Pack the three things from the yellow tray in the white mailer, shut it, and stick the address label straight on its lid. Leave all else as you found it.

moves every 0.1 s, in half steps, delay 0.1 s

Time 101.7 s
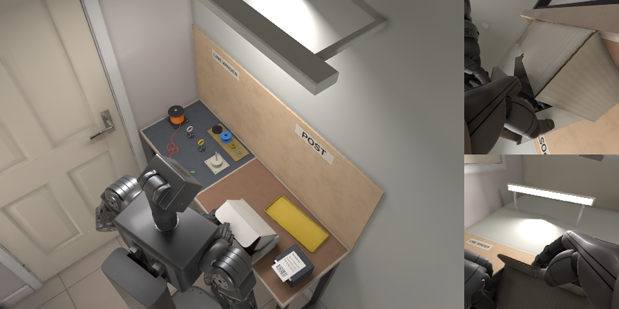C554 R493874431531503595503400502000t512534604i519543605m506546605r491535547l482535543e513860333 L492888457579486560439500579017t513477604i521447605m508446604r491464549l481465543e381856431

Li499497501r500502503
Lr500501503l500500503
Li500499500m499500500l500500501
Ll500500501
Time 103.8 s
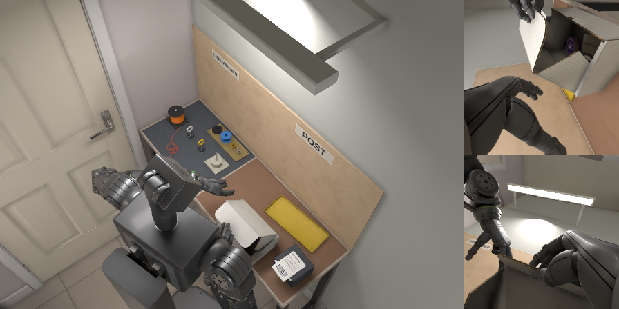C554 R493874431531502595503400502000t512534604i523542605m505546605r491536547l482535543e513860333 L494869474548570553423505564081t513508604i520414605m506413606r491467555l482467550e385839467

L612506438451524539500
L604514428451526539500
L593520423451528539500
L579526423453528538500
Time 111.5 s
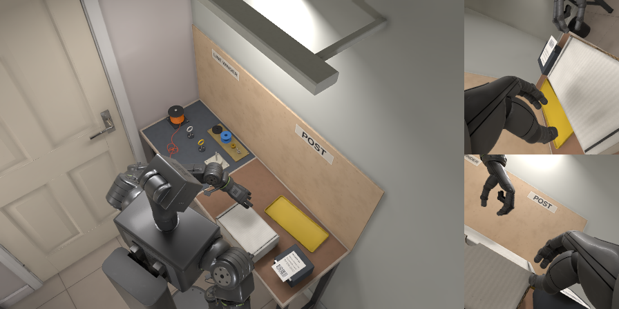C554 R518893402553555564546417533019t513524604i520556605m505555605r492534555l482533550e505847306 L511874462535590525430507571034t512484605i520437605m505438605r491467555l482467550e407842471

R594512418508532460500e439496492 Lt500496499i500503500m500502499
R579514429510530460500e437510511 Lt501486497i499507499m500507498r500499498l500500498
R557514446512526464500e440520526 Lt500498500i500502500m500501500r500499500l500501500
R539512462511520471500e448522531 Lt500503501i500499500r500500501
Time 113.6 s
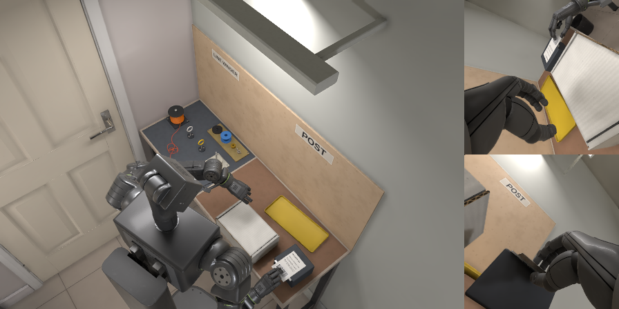C554 R544899393578531554526405518009t513529604i520551605m505550605r492534556l482533550e496853315 L511873463535590526429508570030t513482604i520440605m505440605r492466556l482467550e407842472

Rt500505500i500495500m500496500
Rt500505500i500495500m500501500
Rt500504500i500501500m500501500
Rt500502499i499497499m500498499
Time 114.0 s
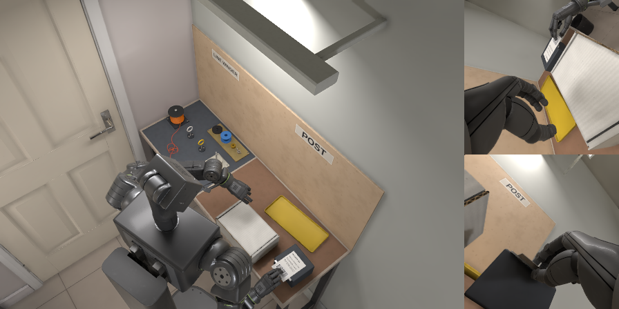C554 R544898393578531554525405517002t513534605i520547606m505548605r492534556l482533550e496853314 L511873463535590526429508570030t513482604i520440605m505440605r492466556l482467550e407842472

R499498499t501508497i499494498m500494498r500500498l501500499
R493490496t502515493i498489496m499490496l501500498
R486480489t503521489i497487494m499488494r500500497
R478470485l500500498
R470462480r500500498l500500498
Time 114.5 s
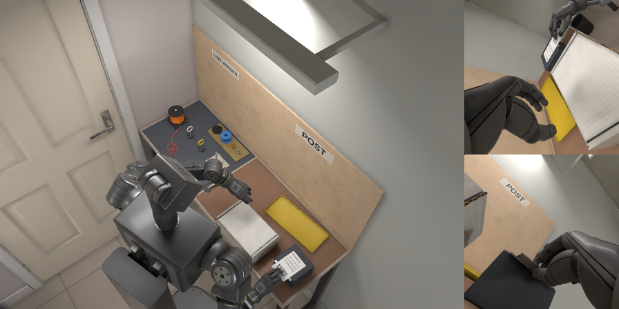C554 R544897393578531554526405518000t513537603i519546605m505546605r492534553l482533548e496852313 L511873463534590525429508569030t513482604i520440605m505440605r492466556l482467550e407842472

R466454478t503517492i498488495r500500498e476472464
R468448481m500489494r500500498l501500498
R473438488r500500498
R476422496501498499500r500500498l500500498 L501500501
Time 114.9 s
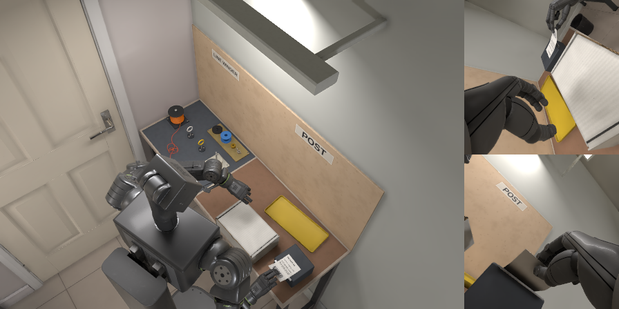C554 R539891390578531554526405518000t513538603i520546605m506546605r492533551l482533546e493848308 L510873463535590526429508570030t513482604i520440605m505440605r492466556l482467550e407842472

R477408503501496499500
R476400513501494499500
R468404533501492499500t501517492r500501498l500501499e484474476
R459418555501492499500
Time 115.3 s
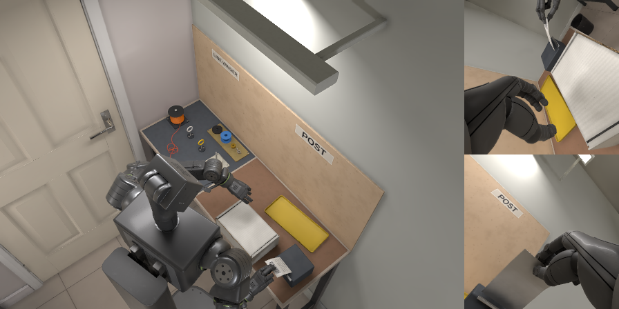C554 R535878390577531555526405518000t514538603i520545605m508545605r492533549l482533544e491842301 L511873463535590525429508570030t513482604i520440605m505440605r492466556l482467550e407842472

R451446580
R446474598501494499500
R440496609
R441508615500494500500m496488494r500501499l500501499e485562582
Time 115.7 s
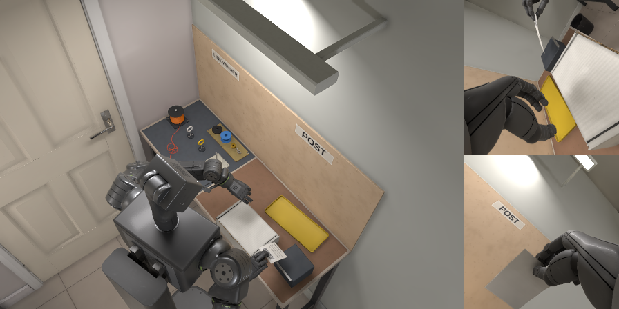C554 R529868400576531557525405519000t513538603i520545605m508545605r492534548l482534544e487843304 L511873463535590526429508570030t513482604i520440605m505440605r492466556l482467550e407842472

R439512616e509566589
R439512616500494500500e528564596
R439514616t503517492m502490494r499501500e518558600
R440514612500494500500e498546600
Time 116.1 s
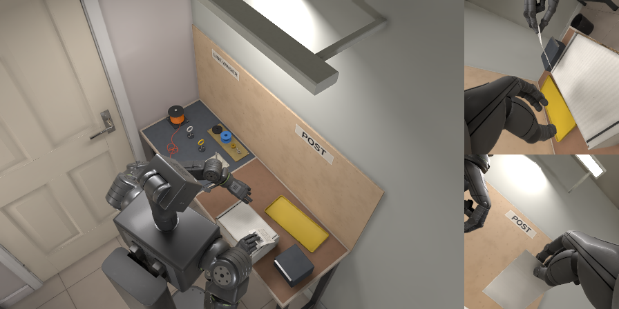C554 R519870418575531559524405519000t512538603i520545605m501544605r492535547l482535543e486853317 L511873463535590526429508570030t513482604i520440605m505440605r492466556l482467550e407842472

R447512599
R457508577
R472504550
hold
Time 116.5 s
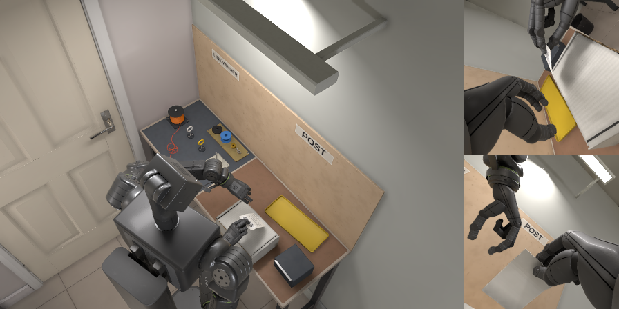C554 R511872436574531560524405519000t513538603i520545605m506545605r491536547l482535543e484860333 L511873463535590526429508570030t513482604i520440605m505440605r492466556l482467550e407842472

hold
hold
hold
Rm498489493
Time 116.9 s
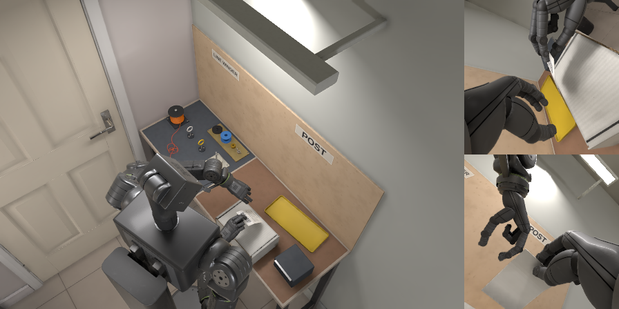C554 R509872438573531561524405520000t513538603i520545605m507545605r491536547l482535543e484860334 L511873463535590526429508570030t513482604i520440605m505440605r492466556l482467550e407842472

hold
hold
R498500496
L501498496
hold
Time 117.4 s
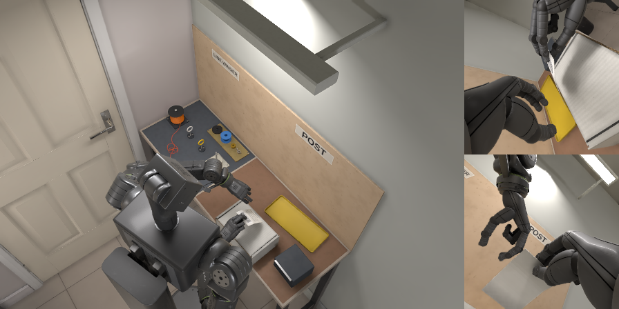C554 R509872438573531561524405520000t514538603i520545605m508545605r491536547l482535543e484860334 L511873463535590525429508570030t513482604i520440605m505440605r492466556l482467550e407842472

hold
hold
hold
R503518500496498496500
R504536501493496493500m497488493
